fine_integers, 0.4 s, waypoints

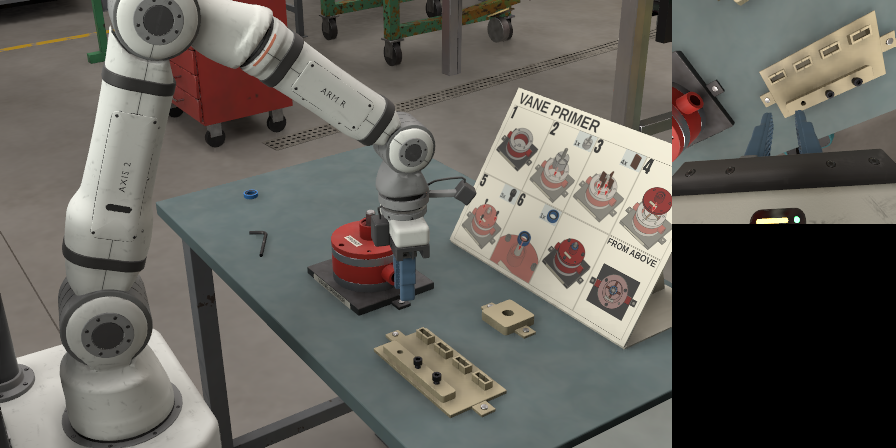R 473 -80 959, 0 0 -100, -32 -95 0, 26. Camera -119 -1048 1632, 40 80 -45, 88 -47 -4
47350,-7975,95915,-30984,5109,40,2565

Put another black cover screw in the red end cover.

45315,-14346,91731,-31441,813,95,2565
